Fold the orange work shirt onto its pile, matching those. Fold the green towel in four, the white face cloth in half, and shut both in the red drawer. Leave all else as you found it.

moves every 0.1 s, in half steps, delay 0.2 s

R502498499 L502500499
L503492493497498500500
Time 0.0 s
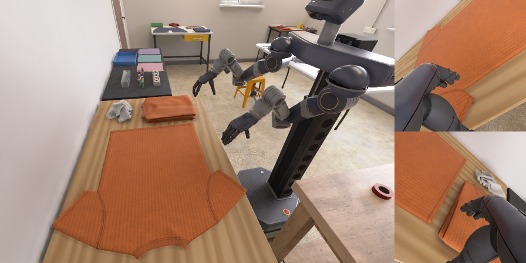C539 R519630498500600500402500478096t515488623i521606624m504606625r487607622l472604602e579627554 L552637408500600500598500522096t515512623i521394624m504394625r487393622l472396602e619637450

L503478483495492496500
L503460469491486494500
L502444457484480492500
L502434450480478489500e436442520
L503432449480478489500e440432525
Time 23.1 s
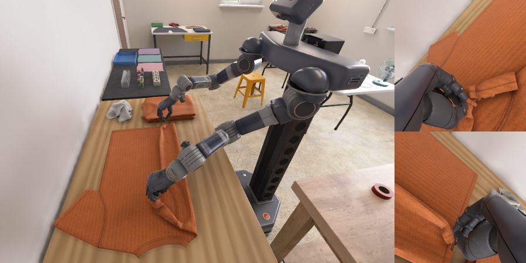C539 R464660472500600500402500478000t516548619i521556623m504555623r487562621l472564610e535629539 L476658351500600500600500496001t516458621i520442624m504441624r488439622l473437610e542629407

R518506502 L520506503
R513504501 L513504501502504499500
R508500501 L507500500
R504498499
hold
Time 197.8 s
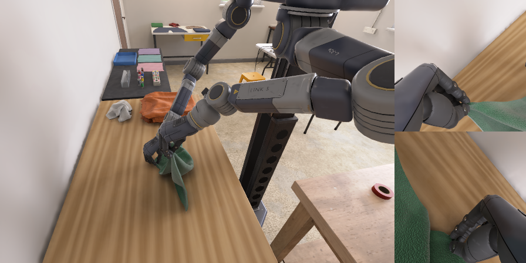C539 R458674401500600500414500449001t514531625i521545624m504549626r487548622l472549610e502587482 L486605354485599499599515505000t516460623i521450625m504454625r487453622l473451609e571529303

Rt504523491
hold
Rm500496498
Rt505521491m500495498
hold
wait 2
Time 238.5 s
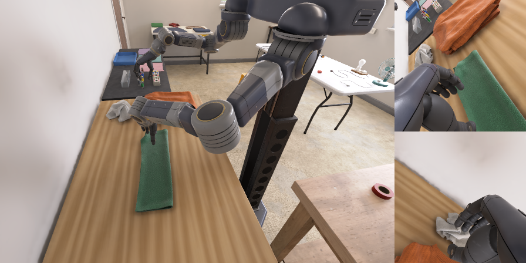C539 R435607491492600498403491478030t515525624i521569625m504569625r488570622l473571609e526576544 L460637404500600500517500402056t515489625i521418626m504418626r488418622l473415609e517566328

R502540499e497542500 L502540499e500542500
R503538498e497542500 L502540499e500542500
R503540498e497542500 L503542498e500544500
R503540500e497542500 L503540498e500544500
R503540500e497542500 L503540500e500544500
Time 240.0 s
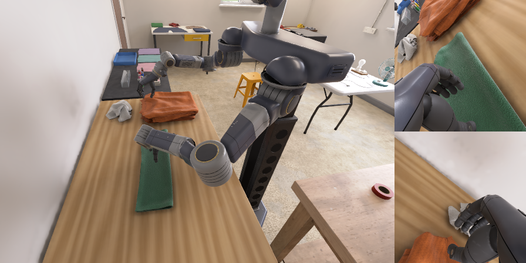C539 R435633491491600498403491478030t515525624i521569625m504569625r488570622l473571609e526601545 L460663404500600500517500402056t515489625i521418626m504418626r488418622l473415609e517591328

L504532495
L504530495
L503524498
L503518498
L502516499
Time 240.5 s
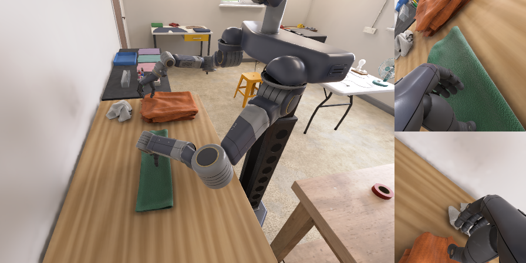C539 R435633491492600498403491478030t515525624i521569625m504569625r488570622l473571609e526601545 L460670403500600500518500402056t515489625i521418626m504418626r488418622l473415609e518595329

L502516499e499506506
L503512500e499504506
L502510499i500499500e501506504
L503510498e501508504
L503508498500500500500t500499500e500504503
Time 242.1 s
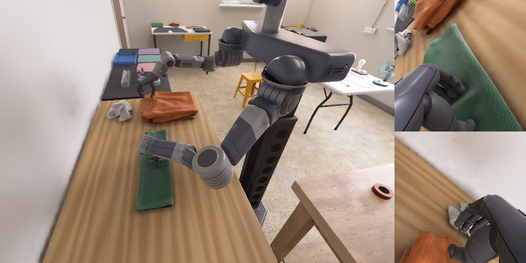C539 R435633491491600498403491478030t515525624i521569625m504569625r488570622l473571609e526601545 L460674403500600501518501402045t515486625i521426626m504426625r488429622l473426609e518598330

Lt501494500i500507500m500505500r500506500l500505500
Lt501494499i500507499m500505500r500506500l500505500
Lt501493499i500507499m500505500r500506500l500505500
Lt500493500i500507500m500504501r500506499l500505500
Li500505500m500504500r500506499l500505500
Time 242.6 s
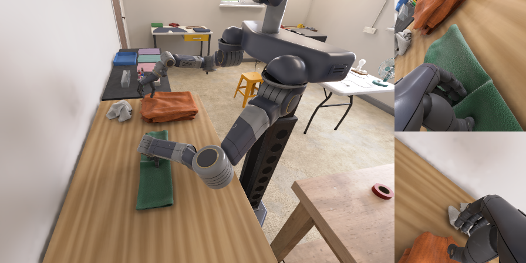C539 R435633492491600498403491478030t515525624i521569625m504569625r488570622l473571609e526601545 L460674403500600501518501402034t515482624i521433626m504432625r488437622l472433609e518598330

Lt500494500i500506500m500504500r500506500l500505500
Lt500493500i500507500m500505500r500505500l500505500
Lt500492499r500505500l500505500
Lt500492499i500508499m500505500r500506500l500505500
Lt501492500i500509499m500505500r500505500l500505500
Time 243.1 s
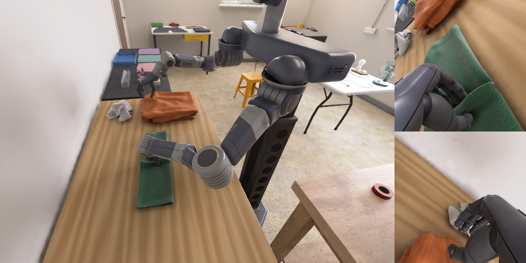C539 R435633492491600498403491478030t515525624i521569625m504569625r488570622l473571609e526601545 L460673403500600501518501402020t514475625i521441626m504439625r487446622l472442609e518598330

Li500506499m500505500r500506500l500505500
Lt501497500i500502499m500505500l501506500
Lm500506500
Lm500506499
Lt501488497i499506498m501502498r500499499l500499500
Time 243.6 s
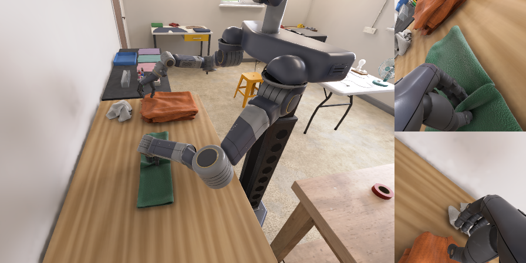C539 R435633492492600498403491478030t515525624i521569625m504569625r488570622l473571609e526601545 L460673404500600501518501402014t515473625i521444626m504444626r487453622l472450609e518598330

Lt502477493i499511496m501504497
Lt503467489i499516494m501507496
Lt503469488i499517493
Lm500507497
Lt502471488i497517493m500508497r501502500l500501500
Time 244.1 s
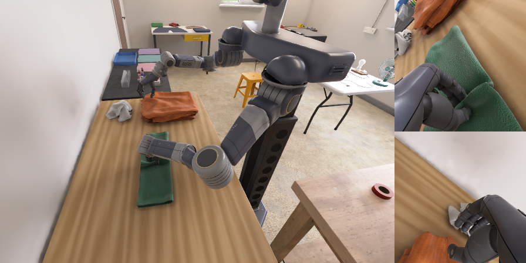C539 R435633491492600498403491478030t515525624i521569625m504569625r488570622l473571609e526601545 L460674403499600501518501402005t516466624i522446626m504445625r487450622l472449609e518598330

hold
Lm500509497r501503499l500502500
Lt503470487i498518492m501509496r500503499
Li499518493
Lm501509496
hold
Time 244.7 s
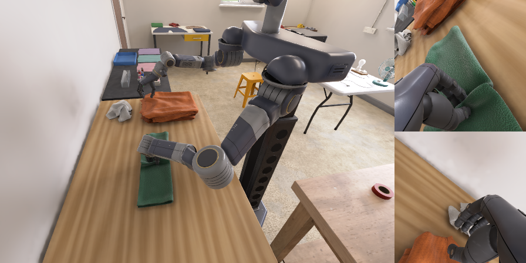C539 R435633492491600498403491478030t515525624i521569625m504569625r488570622l473571609e526601545 L460674403500600501518501402004t515466624i521447626m504446625r487451622l472451610e518598330

Lm500509496
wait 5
Lt504469487
hold
Li503518492
hold
hold
Lt504469487
hold
hold
L502500496
L502488496
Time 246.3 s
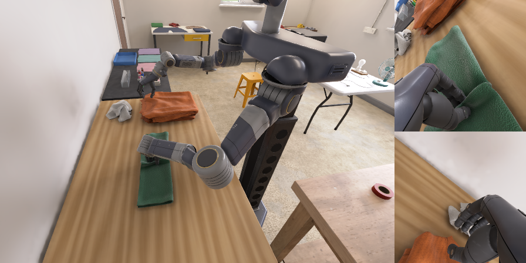C539 R435633491491600498403491478030t515525624i521569625m504569625r488570622l473571609e526601545 L460674403500600500518501402003t515465625i518447626m503447625r487451622l472451609e518598330

L502472496
L503456498m501509496
L504450499e495470489
L503450500e493468490
L502450499e496470491
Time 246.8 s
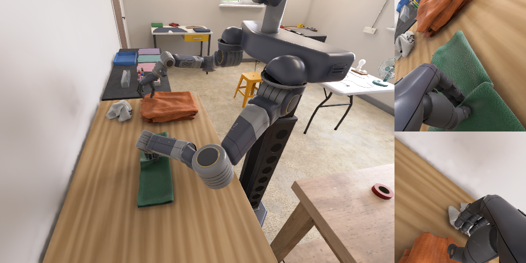C539 R435633491492600498403491478030t515525624i521569625m504569625r488570622l473571609e526601545 L460667403500600500518500402003t515465625i518447626m503447625r487451622l472451609e518595328

L502450499e497474492
L502450499e498478494
L502452499e498476494
L503452498e497474495
L503450500e497472495
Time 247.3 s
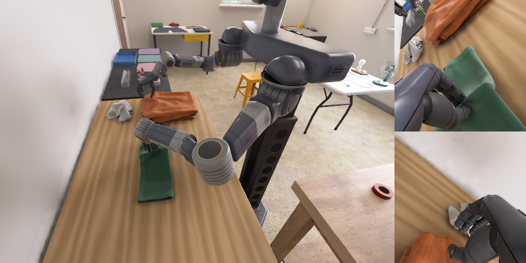C539 R435633491492600498403491478030t515525624i521569625m504569625r488570622l473571609e526601545 L460653403500600500518500402003t515465625i518447626m503447625r487451622l472451609e518587325

L503450500e496476498
L502452499e498476497
L502452499e499476496
L503452498e499474496
L503450498e497476500
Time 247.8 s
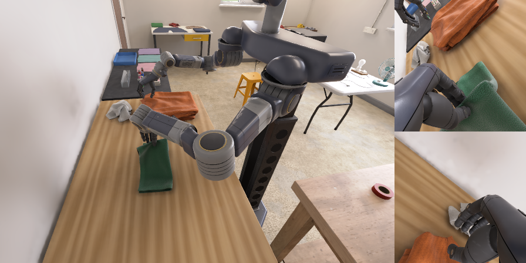C539 R435633491492600498403491478030t515525624i521569625m504569625r488570622l473571609e526601545 L460639403500600500518500402003t515465625i518447626m503447625r487451622l472451609e517578323

L502450499e499476498
L502452499e499474498
L503452498e500474497
L502450496
L500450497
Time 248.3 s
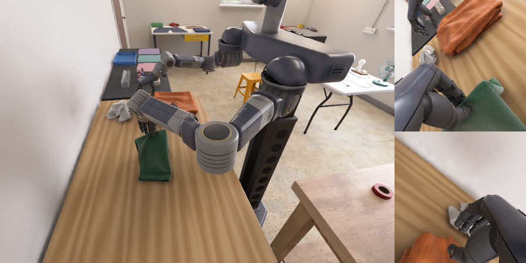C539 R435633491492600498403491478030t515525624i521569625m504569625r488570622l473571609e526601545 L461626403500600500518500402003t515465625i518447626m503447625r487451622l472451609e518570322

L500452497
L503452498
L502452496e498472504
L502452496
L500458497
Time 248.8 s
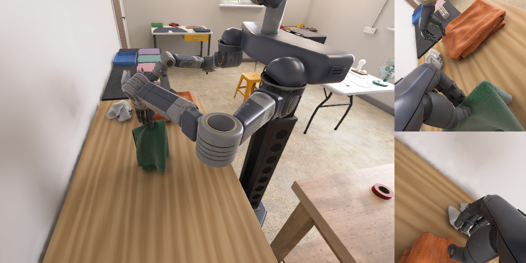C539 R435633491492600498403491478030t515525624i521569625m504569625r488570622l473571609e526602545 L460614402500600500518500402003t515465625i518447626m503447625r487451622l472451609e518566322

L502468499
L502478499
L502484499
hold
hold
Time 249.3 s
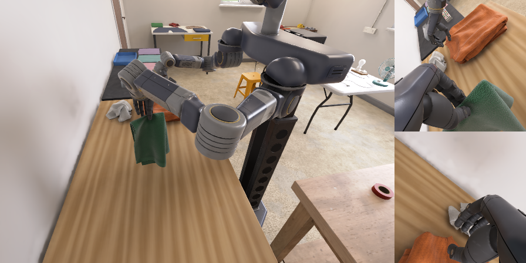C539 R435633491492600498403491478030t515525624i521569625m504569625r488570622l473571609e526602545 L460605402500600500518500402003t515465625i518447626m503447625r487451622l472451609e518561323

hold
hold
hold
L503500498
hold
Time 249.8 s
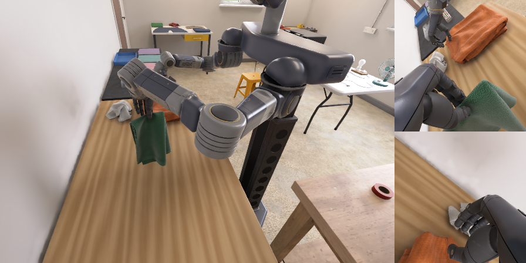C539 R435633491492600498403491478030t515525624i521569625m504569625r488570622l473571609e526602545 L460605402500600500518500402003t515465625i518447626m503447625r487451622l472451609e518561323

L503500498
hold
hold
hold
hold
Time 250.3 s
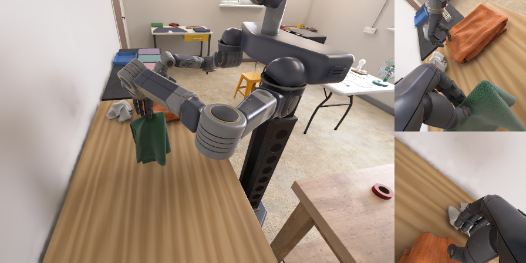C539 R435633491492600498403491478030t515525624i521569625m504569625r488570622l473571609e526602545 L460605401500600500518500402003t515465625i518447626m503447625r487451622l472451609e518561323

hold
L503498498
L502498496500498500500
L500498493500494500500
L495498489500486500500
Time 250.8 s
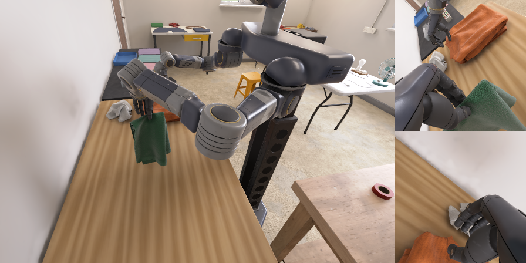C539 R435633491492600498403491478030t515525624i521569625m504569625r488570622l473571609e526602545 L460605401500600500518500402003t515465625i518447626m503447625r487451622l472451609e518561323

L493498483500478500500
L491500480500474500500
L489500478501474502500
L489498478501474502500i501519492e516482491
L489498478500472500500
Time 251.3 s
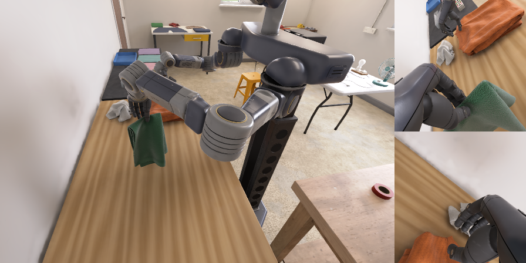C539 R435633491492600498403491478030t515525624i521569625m504569625r488570622l473571609e526602545 L457605397500600500537500407003t515465625i518447626m503447626r487451622l472451609e522559320

L489498478500472500500
L488498476500474500500m501509496
L490500475500474500500i500519492
L490500475500472500500
L487500475498472501500
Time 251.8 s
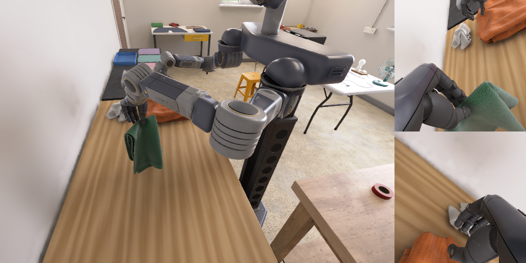C539 R435633491492600498403491478030t515525624i521569625m504569625r488570622l473571609e526602545 L453605391500600501559500420003t514465625i520447626m503447626r487451622l472451609e526555318

L487500475498474501500
L487500475500474500500t504468487e507496495
L487498475500474500500e504508495
L487500475500474500500m501510495e501516494
L490502475500472500500i499520491e502510496
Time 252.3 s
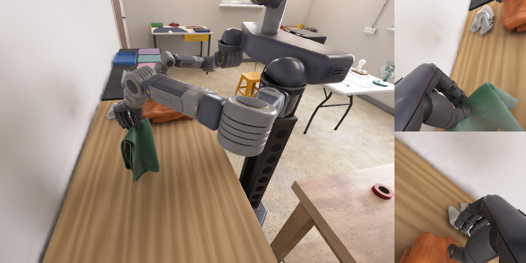C539 R435633491491600498403491478030t515525624i521569625m504569625r488570622l473571609e526602545 L449605384500600500578500437003t514465625i520447626m503447626r487451622l472451609e528552316

L488500476500472500500t505468486e504492499
L488500476498474501500e503492500
L487502475498474501500e499506498
L489504474500472500500i497519492e499508498
L488504472500472500500
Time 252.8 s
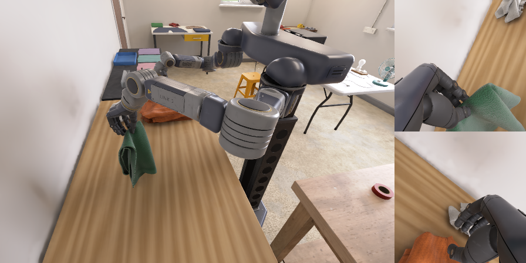C539 R435633491491600498403491478030t515525624i521569625m504569625r488570622l473571609e526601545 L445606378500600500591500459003t515465625i523448626m503447626r487451622l472451609e529553316

L488504472500474500500
L486502473501474502500i499520492m502511495
L486504473498472501500
L488506472498472501500e491508504
L488506472500474500500e491518501
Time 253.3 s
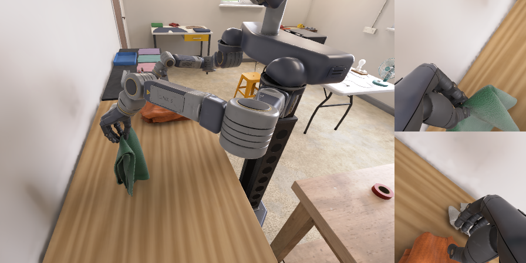C539 R435633491492600498403491478030t515525624i521569625m504569625r488570622l473571609e526602545 L441608371500600501598500481003t514466625i521449626m503447626r487451622l472451609e529552316

L486506470500474500500e490514502
L485506472500474500500e489498508
L486506473500474500500e489496508
L491502477498478501500e490498507
L495502482498484501500e493500505
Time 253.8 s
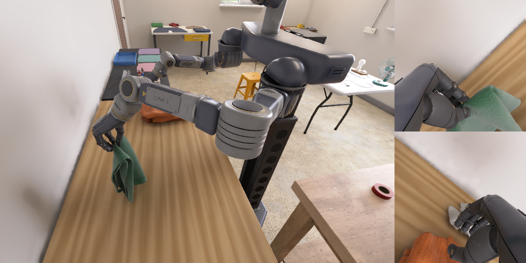C539 R435633491492600498403491478030t515525624i521569625m504569625r488570622l473571609e526602545 L437610363500600500600500506003t514466625i522449626m503447626r487451622l472451609e527554317

L496502488500490500500e493502505
L498500494500494500500e495500503
Le497500502
hold
hold
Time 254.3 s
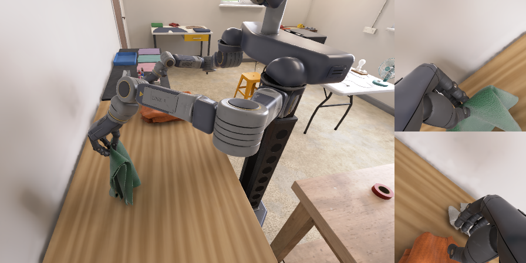C539 R435633491492600498403491478030t515525624i521569625m504569625r488570622l473571609e526602545 L435611360500600500598500517003t514466625i522449626m503447626r487451622l472451609e526553318

hold
hold
hold
hold
hold
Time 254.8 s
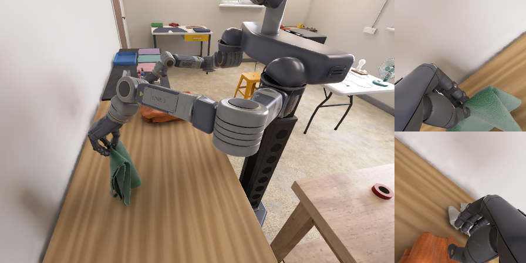C539 R435633491492600498403491478030t515525624i521569625m504569625r488570622l473571609e526602545 L435611360500600500599500517003t514466625i522449626m503447626r487451622l472451609e526553318

hold
hold
hold
hold
hold
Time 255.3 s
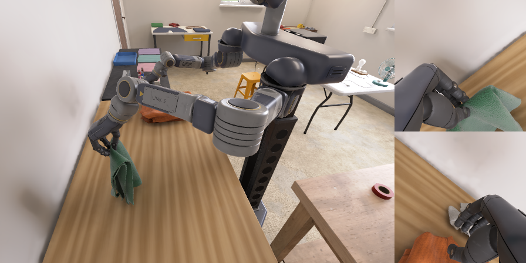C539 R435633491492600498403491478030t515525624i521569625m504569625r488570622l473571609e526602545 L435611360500600500599500517003t514466625i522449626m503447626r487451622l472451609e526553318

hold
hold
hold
hold
hold
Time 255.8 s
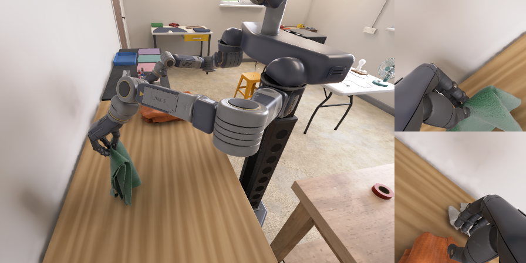C539 R435633491492600498403491478030t515525624i521569625m504569625r488570622l473571609e526602545 L435611360500600500599500517003t514466625i522449626m503447626r487451622l472451609e526553318

hold
hold
Le495536496
Le491576491
Le489590495
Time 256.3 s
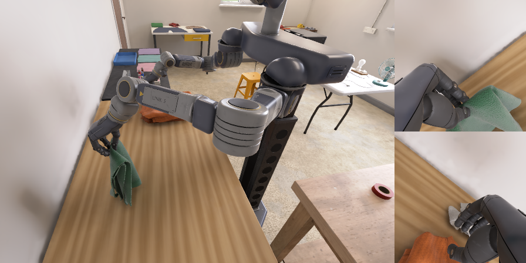C539 R435633491492600498403491478030t515525624i521569625m504569625r488570622l473571609e526602545 L435610360500600500599500517003t514466625i522449626m503447626r487451622l472451609e526556317

Le488584504
Le490582510
Le485584520
Le487580526
L503500500e486576532
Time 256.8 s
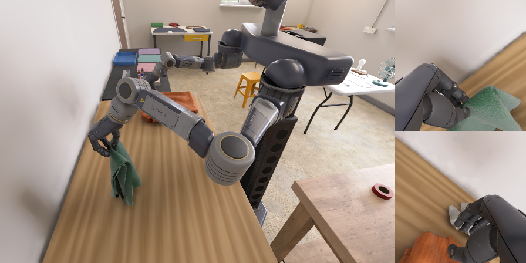C539 R435633491492600498403491478030t515525624i521569625m504569625r488570622l473571609e525602545 L435610359500600500599500517003t514466625i522449626m503447626r487451622l472451609e524575317

Le485568535
Le484566540
Le485564548
Le484556550
Le485550552
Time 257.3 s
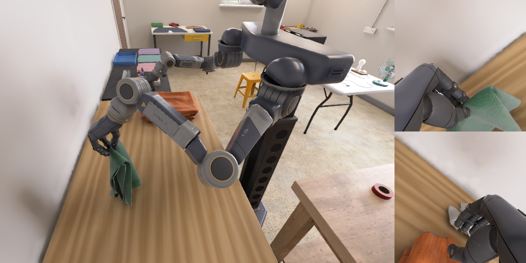C539 R435633491492600498403491478030t515525624i521569625m504569625r488570622l473571609e526602545 L435610360500600500599500517003t514466625i522449626m503447626r487451622l472451609e519599329

Le486548556
Le485542559
Le485536559
Le485530559
L503500498e489524557
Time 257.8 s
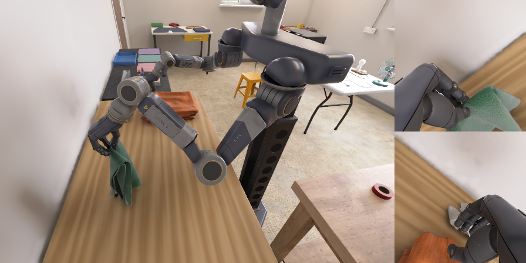C539 R435633491492600498403491478030t515525624i521569625m504569625r488570622l473571609e526602545 L435610360500600500599500517003t514466625i522449626m503447626r487451622l472451609e516611344

L507508495e500520534
L511518492
L520528486
L529536482
L536538482
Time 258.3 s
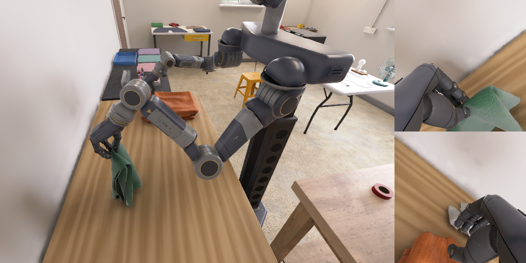C539 R435633491492600498403491478030t515525624i521569625m504569625r488570622l473571609e526602545 L437615358500600500599500517003t514466625i522449626m503447626r487451622l472451609e517618352

L539534482500500503500
L543532485501498504500
L545532491501500504500
L544532496499500506500
L544534501
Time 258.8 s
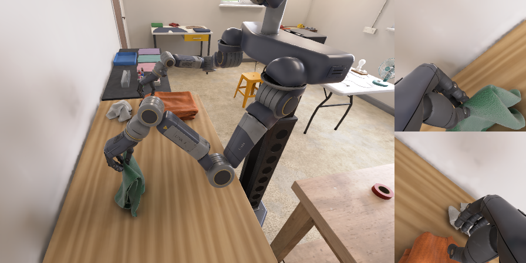C539 R435633491492600498403491478030t515525624i521569625m504569625r488570622l473571609e526602545 L447624354497600500599503517003t514466625i522449626m503447626r487451622l472451609e529628352

L543534506500500503500
L543534509498500504500
L545534508498500504500
L545534508501500504500
L543536506501500504500
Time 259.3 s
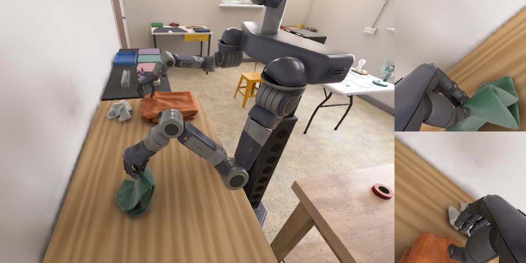C539 R435633491492600498403491478030t515525624i521569625m504569625r488570622l473571609e526602545 L458634356493600499598507517003t514465625i522449626m503447627r487451623l472451609e544638358

L543536509
L543534509498498504500
L544532511499498506500
L544532511501500504500
L542534512500500503500
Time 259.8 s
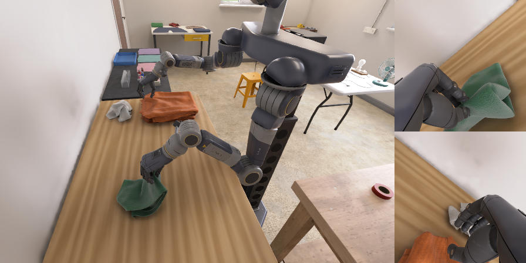C539 R435633491492600498403491478030t515525624i521569625m504569625r488570622l473571609e526602545 L469643358489599498598511517003t514465625i522449626m503447627r487451623l472451609e558643367

L541534513498500504500
L544534513499500506500
L544534513499500506500
L544532513
L544532513500500503500
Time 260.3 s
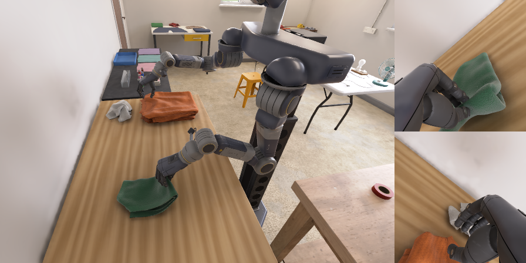C539 R435633491492600498403491478030t515525624i521569625m504569625r488570622l473571609e525602545 L481653362485599497597516517003t514465625i522449626m503447627r487451623l472451609e580643385

L545532512501500504500
L545530512
L544530513500500503500
L545530512498500504500
L545528512
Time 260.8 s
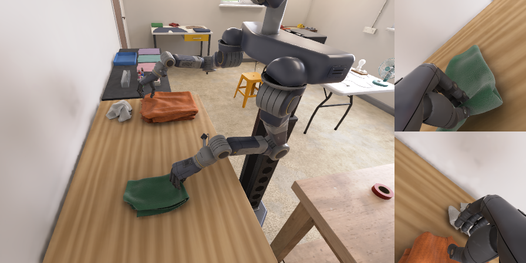C539 R435633491492600498403491478030t515525624i521569625m504569625r488570622l473571609e525602545 L491661366482598497597518517003t514465625i522449626m503447627r487451623l472451609e593638396

L540524511
L532518507501500502500
L522512504
L517508503
hold
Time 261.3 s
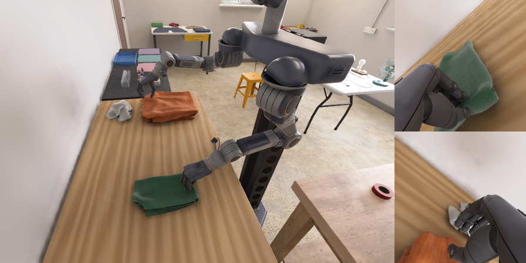C539 R435633492492600498403491478030t515525624i521569625m504569625r488570622l473571609e525602545 L501667369480598497597520517003t514465625i522448626m503447627r487451623l472451609e607628405

hold
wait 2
L504502499r501502499l500499500
L504506499500500497500t503477491i498510495m501505496r500497500l499495500
L507506500501500494500t502496497i499493500m501493498r500485501l498486501
L507502500501500494500t501509499i499486499m501484499r500483499l499479501e501504492
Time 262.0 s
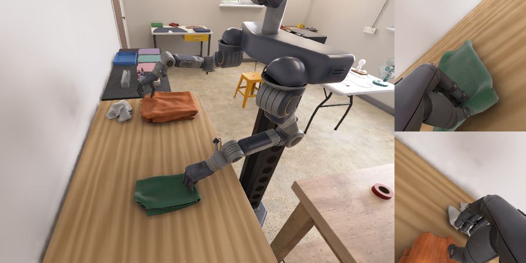C539 R435633491492600498403491478030t515525624i521569625m504569625r488570622l473571609e525602545 L502668369480598497597520517003t514465625i522448626m503447627r487451623l472451609e608627405

L507496500501500494500t501512500i500483500m501486499r501487499l501485500e503504490
L507494500t501513500i500486498m501489499r501491499
L507494500500500497500t500506500i500494499m500497500l501496499
L507494500500500497500t500501500i500500499r500498500
L504494499i500502501
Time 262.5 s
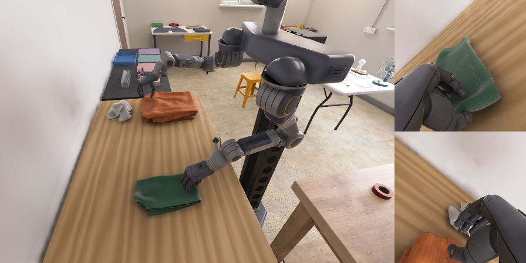C539 R435633491492600498403491478030t515525624i521569625m504569625r488570622l473571609e525601545 L504668369485599497597515517032t515477624i521429625m504430625r488431622l472431610e608628404

Lm500501500
Lt500499500
hold
L502498499
L502486499500500497500
L500470497502500496500
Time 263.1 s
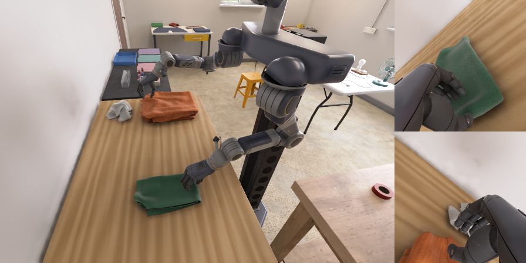C539 R435633491492600498403491478030t515525624i521569625m504569625r488570622l473571609e525602545 L504668369486599498598514517031t515476624i521430626m504430625r487430622l472428609e608628404

L502450496503500493500
L501436492501500492500
L497432482501506494500
L492436474502516496500
L489440464500518497500
